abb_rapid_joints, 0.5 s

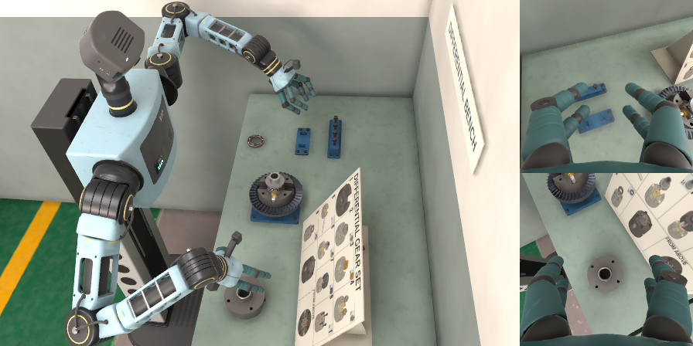R joints -14 47 25 136 -96 96 -122, 356 -252 180, 23 50 -84, 89 -45 -3, 112, tips 19 -66 131, 19 66 131, -19 66 131, -19 -66 131. L joints 88 103 -92 133 -104 42 -73, 464 331 220, 67 -23 -70, -32 -95 1, 50, tips 19 33 131, 19 -33 131, -19 -33 131, -19 33 131. Torso joints 725. Base. Camera 576 -836 1223, -16 64 -75, 99 14 -8
T_ROB_R: MoveAbsJ [-14.2,46.9,24.7,136.5,-96.4,95.7,-121.9], vmax, fine, tool0;
T_ROB_R: g_MoveTo 111.7;
T_ROB_R: Set_thumb [18.6,-65.9,131.1];
T_ROB_R: Set_index [18.6,65.7,131.2];
T_ROB_R: Set_middle [-18.6,65.8,131.2];
T_ROB_R: Set_ring [-18.6,-65.9,131.1];
T_ROB_L: MoveAbsJ [87.8,102.6,-91.9,132.7,-104.1,42.4,-72.8], vmax, fine, tool0;
T_ROB_L: g_MoveTo 49.7;
T_ROB_L: Set_thumb [18.6,33.0,131.0];
T_ROB_L: Set_index [18.6,-32.9,130.9];
T_ROB_L: Set_middle [-18.6,-32.7,130.8];
T_ROB_L: Set_ring [-18.6,32.6,130.8];
Set_torso [725.3];
Set_base [0.0,0.0,0.0];

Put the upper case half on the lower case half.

T_ROB_R: MoveAbsJ [-23.1,44.0,17.2,132.5,-108.0,88.0,-136.5], vmax, fine, tool0;
T_ROB_R: Set_thumb [18.6,-65.8,131.2];
T_ROB_R: Set_middle [-18.6,65.7,131.2];
T_ROB_R: Set_ring [-18.6,-65.7,131.2];
T_ROB_L: MoveAbsJ [87.1,102.2,-94.3,132.3,-111.0,41.1,-66.4], vmax, fine, tool0;
T_ROB_L: g_MoveTo 49.8;
T_ROB_L: Set_thumb [18.6,33.5,130.8];
T_ROB_L: Set_middle [-18.6,-32.6,130.6];
T_ROB_L: Set_ring [-18.6,32.7,130.8];
Set_base [0.0,-0.1,0.0];
